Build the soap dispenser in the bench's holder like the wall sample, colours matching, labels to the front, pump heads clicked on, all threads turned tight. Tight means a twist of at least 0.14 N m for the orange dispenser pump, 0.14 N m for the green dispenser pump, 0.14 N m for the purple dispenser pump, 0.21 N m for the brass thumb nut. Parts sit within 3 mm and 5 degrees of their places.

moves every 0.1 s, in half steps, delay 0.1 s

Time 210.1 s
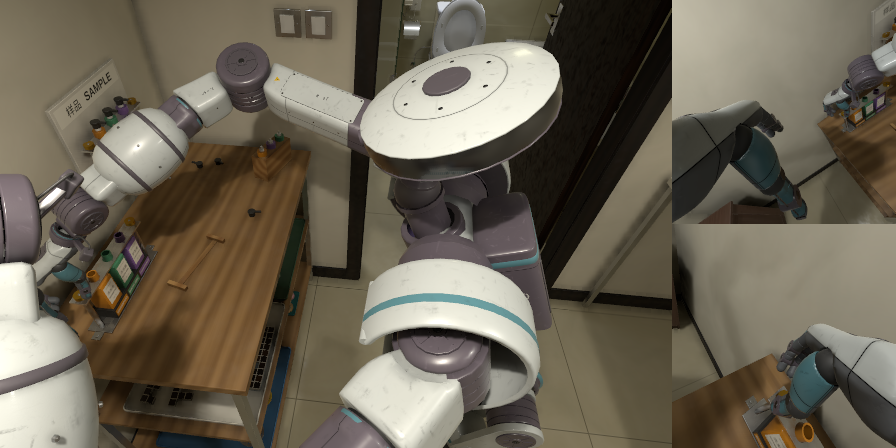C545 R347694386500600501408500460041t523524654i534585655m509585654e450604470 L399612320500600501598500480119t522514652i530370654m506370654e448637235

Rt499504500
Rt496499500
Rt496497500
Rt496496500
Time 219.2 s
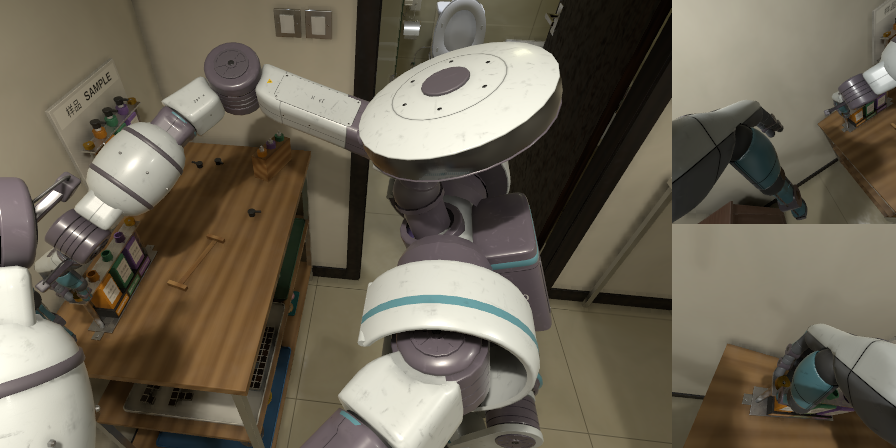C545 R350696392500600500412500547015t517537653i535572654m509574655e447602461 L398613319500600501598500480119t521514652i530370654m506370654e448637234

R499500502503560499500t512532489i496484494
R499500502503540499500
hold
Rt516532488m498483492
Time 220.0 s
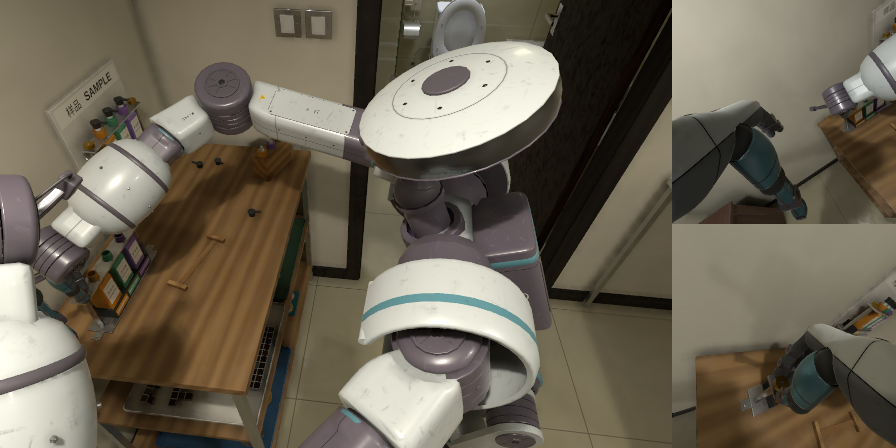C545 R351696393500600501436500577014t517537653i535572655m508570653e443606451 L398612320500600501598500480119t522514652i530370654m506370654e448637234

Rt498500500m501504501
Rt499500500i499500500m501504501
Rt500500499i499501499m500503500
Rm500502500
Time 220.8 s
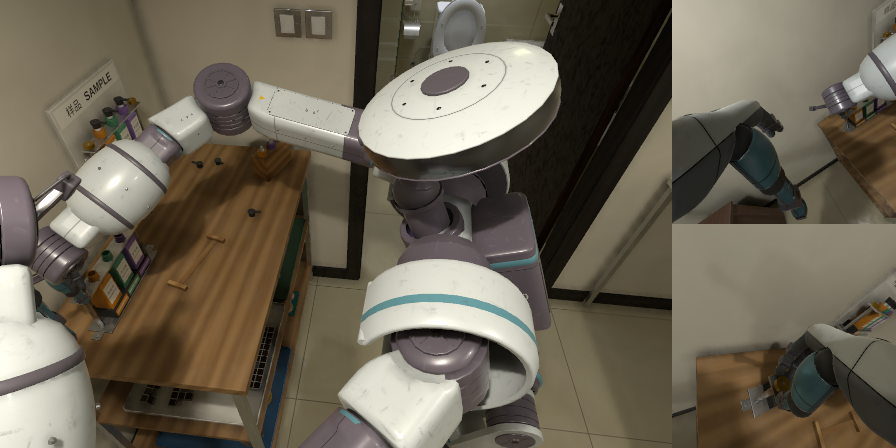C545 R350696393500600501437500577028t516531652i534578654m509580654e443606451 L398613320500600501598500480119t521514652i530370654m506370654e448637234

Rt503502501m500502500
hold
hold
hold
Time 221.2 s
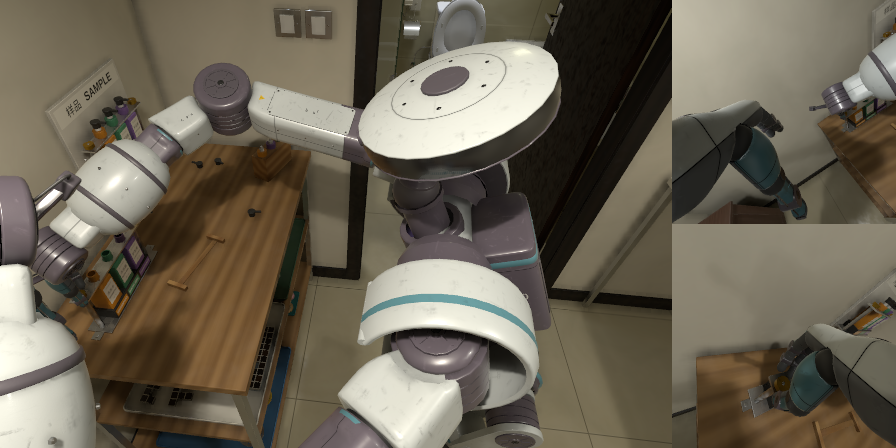C545 R350696393500600501437500577035t521530653i533585655m509585654e443606451 L398613320500600501598500480119t521514652i530370654m506370654e448637234

hold
Rt500501500
R500500500500490500500
R500500500500470500500
R500500500498454499500e518490549
R501500503498448499500
R502500501498446499500
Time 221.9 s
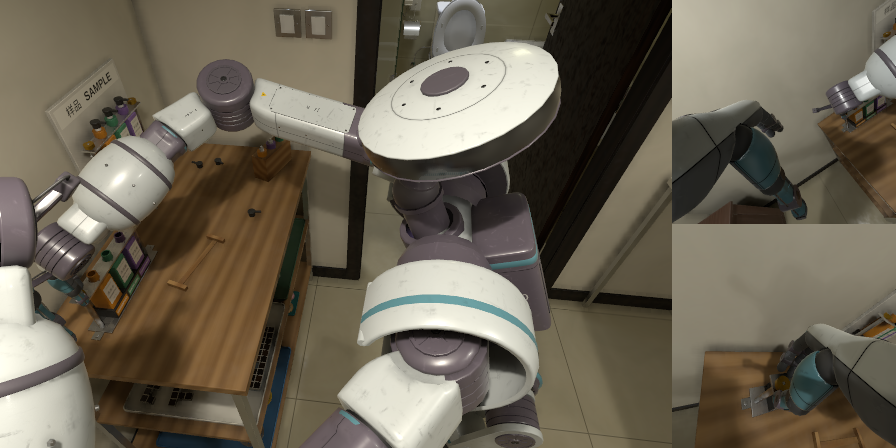C545 R350696392500600501424500565034t521531653i533585655m509585654e444606456 L398613319500600501598500480119t521514652i530370654m506370654e448637234

R500500500497446501500e521494552
R500500500497446501500
R500500500497446501500
R503502499498446499500
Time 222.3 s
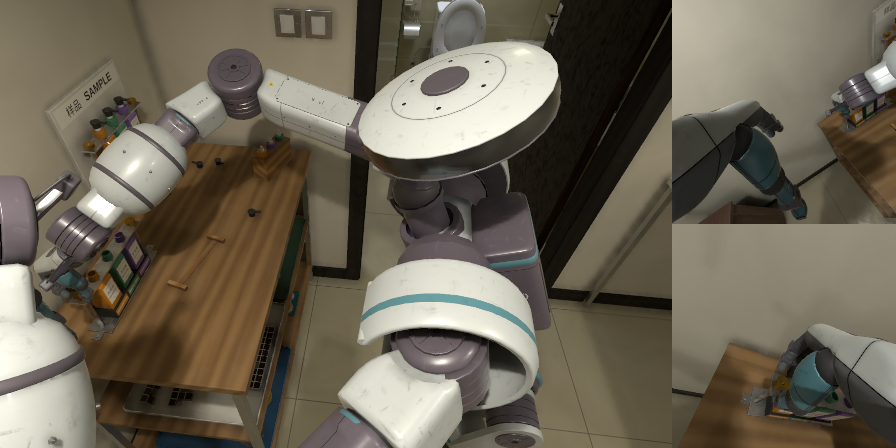C545 R350695392500600501406500533034t521531653i533585655m509585654e448604465 L398612320500600501598500480119t521514652i530370654m506370654e448637234

R499502502498446499500e518510543
R500500500498446499500
R500500500498446499500e516510533
R500500500497456501500
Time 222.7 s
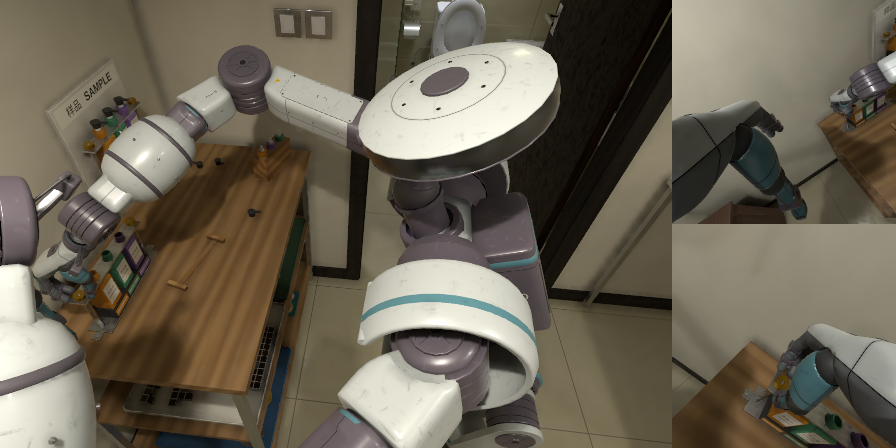C545 R350696392500600501400500497034t521531653i533585655m509585654e452606473 L398613320500600501598500480119t522514652i530370654m506370654e448637234

R500500500497476501500
hold
hold
hold
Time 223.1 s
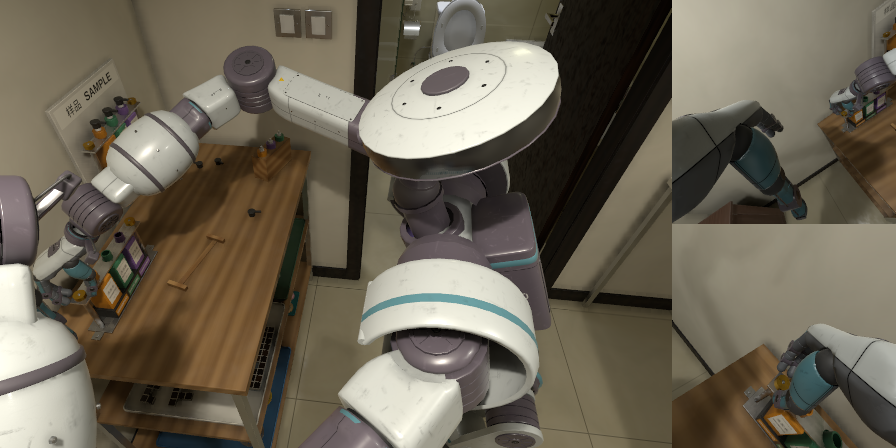C545 R350696392499600501403499477034t521531653i533585655m509585654e453608477 L398613320500600501598500480119t522514652i530370654m506370654e448637234

hold
hold
R502500501
R502498501
R502498501
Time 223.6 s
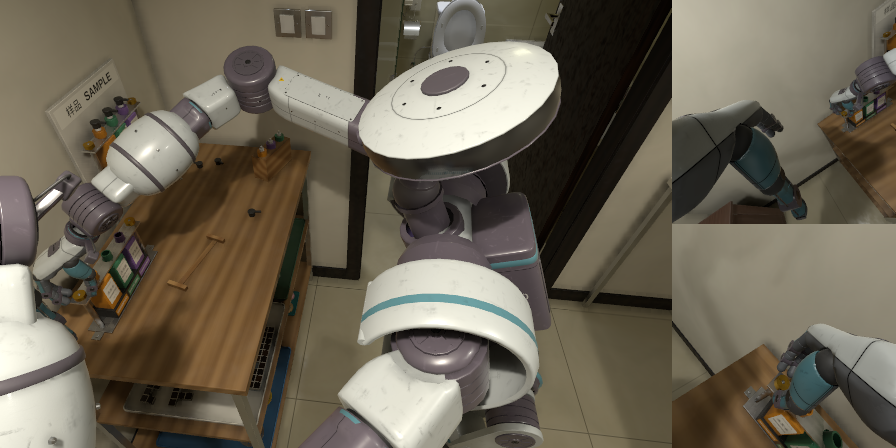C545 R350696392499600500403500477034t521531653i533585655m509585654e454608477 L398613320500600501598500480119t521514652i530370654m506370654e448637234

hold
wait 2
Rt500504500i500496500m500497500
Rt500506500i500494500m500495500
R500502500i500494500m500495500
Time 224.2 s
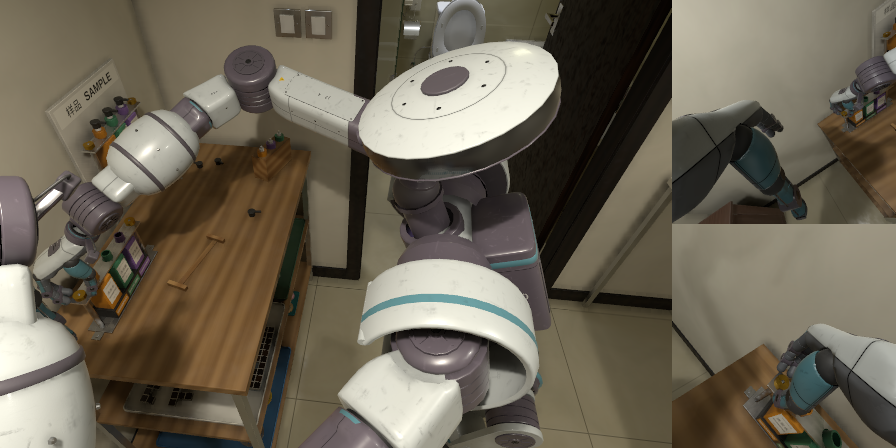C545 R350695392499600500403500477030t521533653i533583655m509584654e454608477 L398613320500600501598500480119t522514652i530370654m506370654e448637234

Rt500505500i500494500m500495500
Rt500500499i500494500m500495500
Rt500499500i500494500m500495500
Ri500499499m500495500
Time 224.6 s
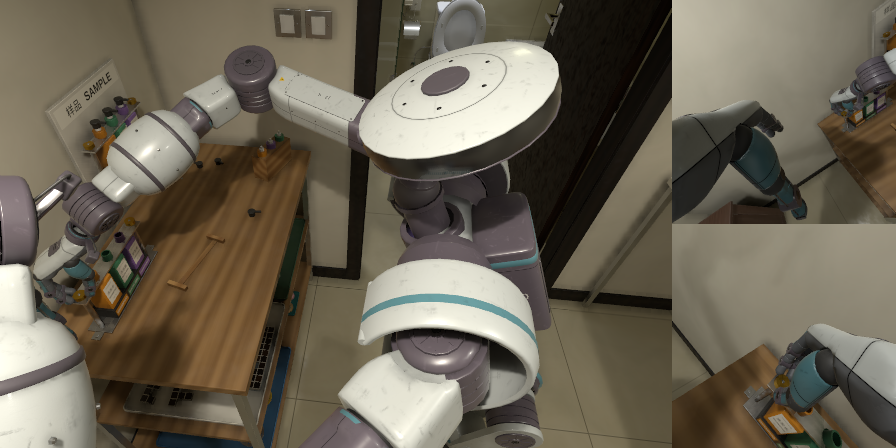C545 R350695392499600500403499477021t521535653i534577655m509577655e454608477 L398612320500600501598500480119t521514652i530370654m506370654e448637234

Rm500495500
Rt501503500i500496499m500499500
Rt502514496i499490498m500495497
Rt503526492i498484496m499490495
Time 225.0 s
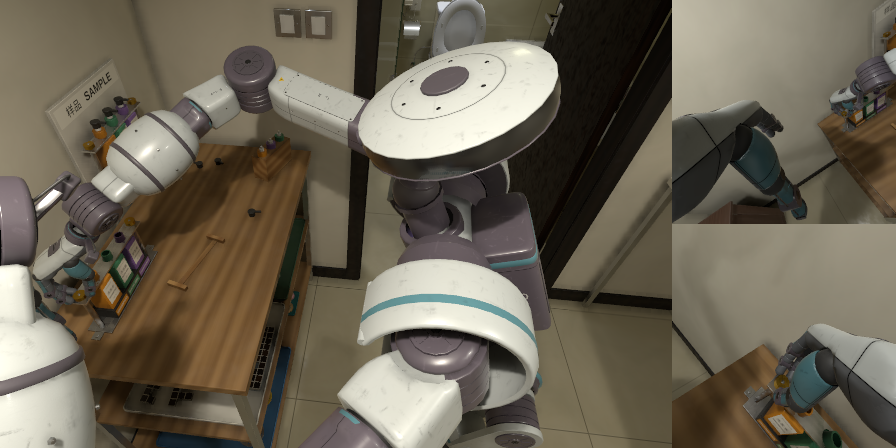C545 R350695392499600500403499477020t521535654i534576655m509575655e454608477 L398613320500600501598500480119t521514652i530370654m506370654e448637234

Rt504533488i497481494m499485493
Ri496482493
Rt504532488i496481493m499485493
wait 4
R500500500501512498500
R500500500501530498500e492484480
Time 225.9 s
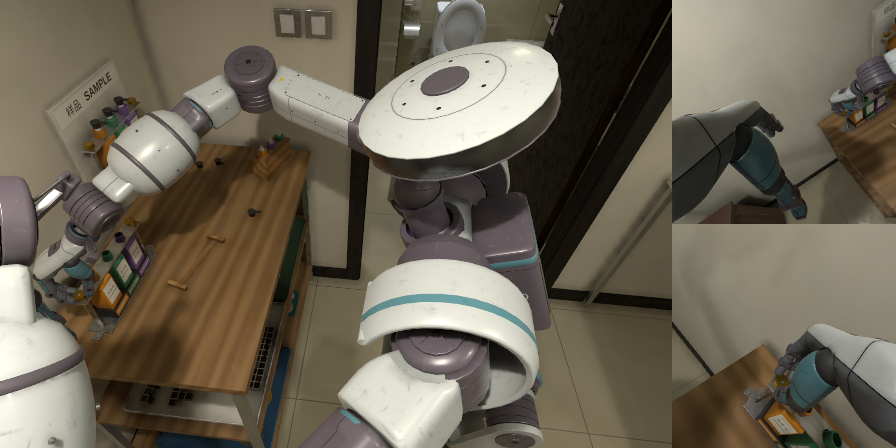C545 R350695392499600500403499477016t520538653i534575655m509573654e454608477 L398613320500600501598500480119t521514652i530370654m506370654e448637234

R500500500501546498500
R499500502502554501500
R499500502502556501500t509532488
R499500502503556499500e480490455
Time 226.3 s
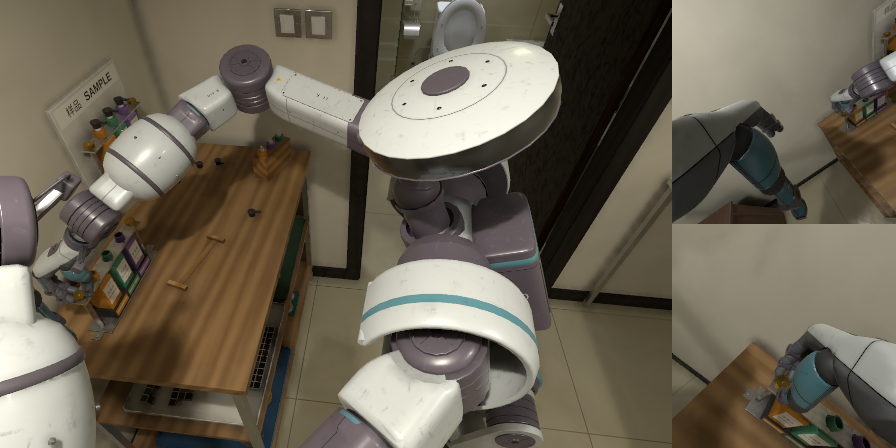C545 R350696392500600500400500503016t516538653i534573655m510575655e452606473 L398613319500600501598500480119t521514652i530370654m506370654e448637234

R499500502503554499500t513532488m498483492
R500500500503554499500
R500500500503554499500t515532489m499487494e479498448
R499500502503556499500t517532489
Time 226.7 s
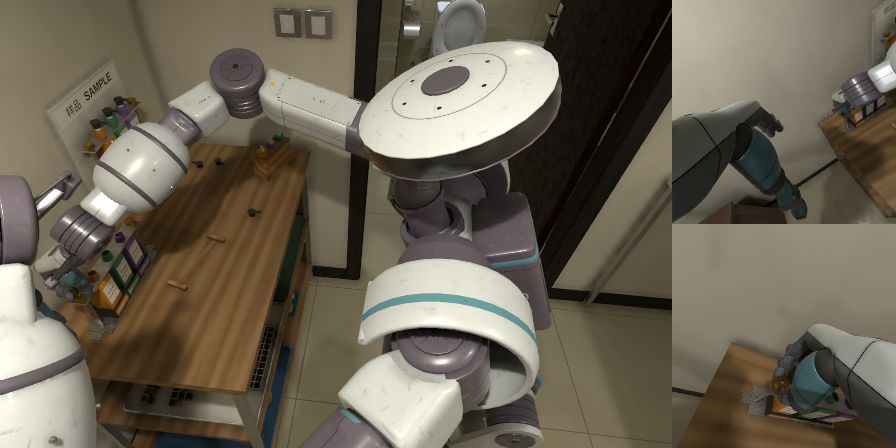C545 R350696392500600500408500539013t513539652i535572655m508572654e448605465 L398612320500600501598500480119t522514652i530370654m506370654e448637234

R499498502503556499500
R499500504503556499500e482504444
R499500504503544499500t516533488m499484492
R501500504502526501500
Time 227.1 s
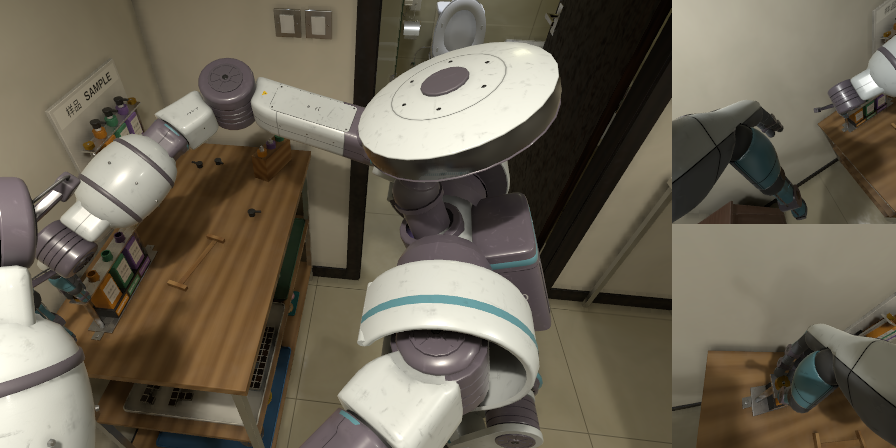C545 R350696392500600500429500570014t515538652i535571654m509574654e444606455 L398613319500600501598500480119t521514652i530370654m506370654e448637234

R501500504500510500500
Rt518533488
hold
Rt514525492i496488495m499487494
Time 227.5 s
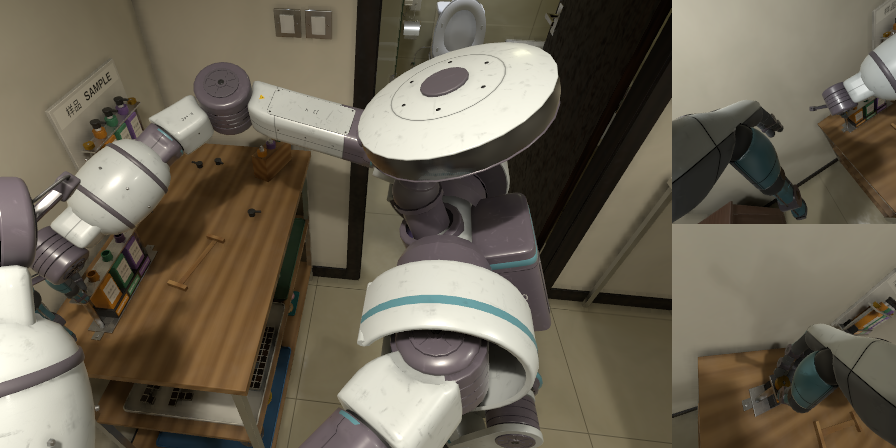C545 R350696392500600500436500577014t515538652i535571654m509574654e443606452 L398613319500600501598500480119t521514652i530370654m506370654e448637234

Rt505509498i499496498m500495498
Rt500499500i500501500m501500500
Rm500501500
hold
Rt500501500i499500500m499502500
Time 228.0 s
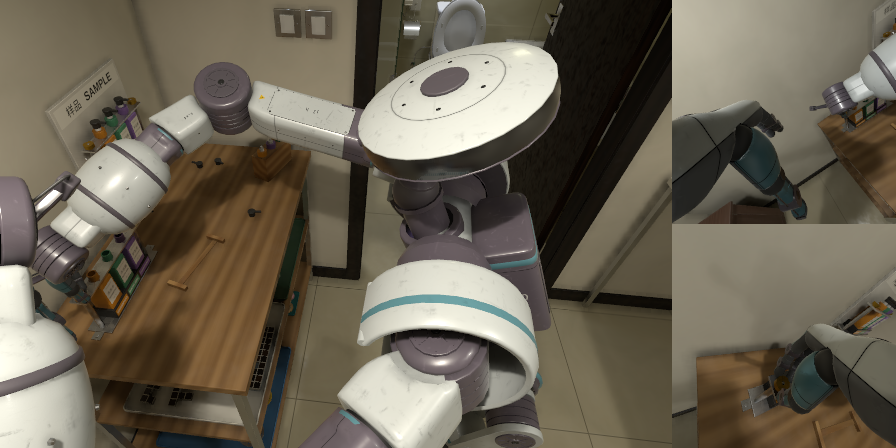C545 R350695393500600500437500578019t515535653i535573655m509575654e443606452 L398612320500600501598500480119t522514652i530370654m506370654e448637235

Rt500499500i500502500m500503500
Rt502496500i500509500m500507500
Rt505493500i500514499m500509500
Rt506494500i499510500
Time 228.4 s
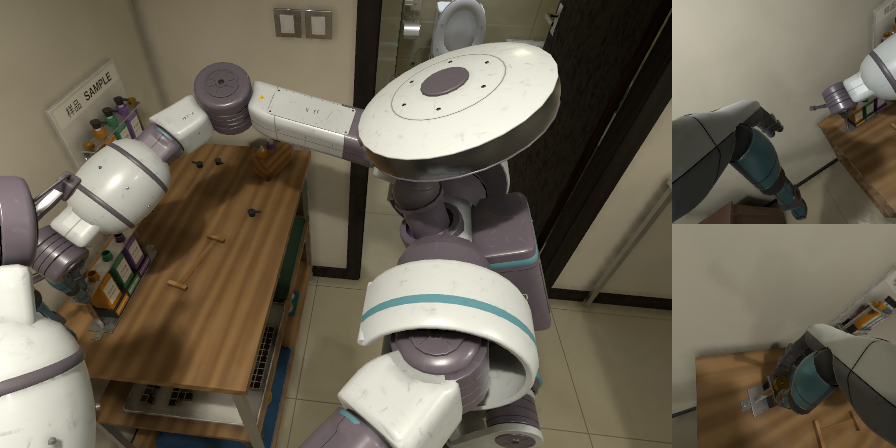C545 R350696393500600500437500578024t515533653i535576655m509579654e443606452 L398613320500600501598500480119t521514652i530370654m506370654e448637234

Rt504499500i499504500
Rm501501500
Rt501502500i499499500
hold
hold
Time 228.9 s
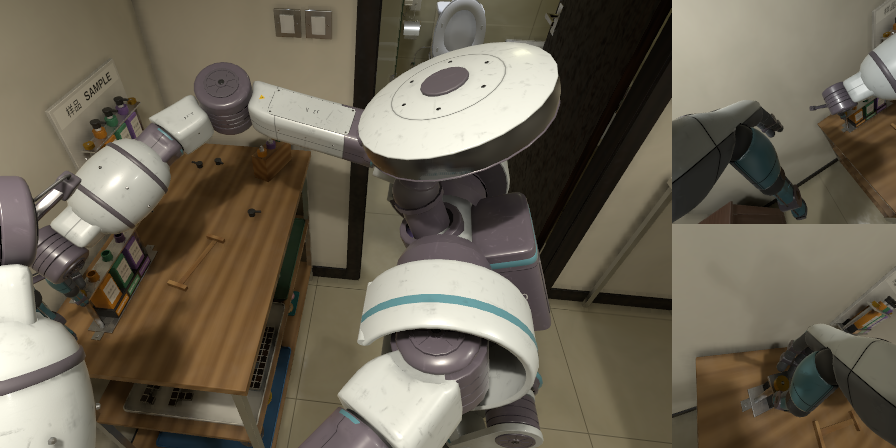C545 R350696393500600500437500578035t521530653i534585654m509585654e443606451 L398613320500600501598500480119t521514652i530370654m506370654e448637234

R500476500t501496500i500504500m500504500
R501452503i500505500m500505500
R506440513500498500500t500496500
R515450524501494498500e517464530
R524460545500492500500e526462552
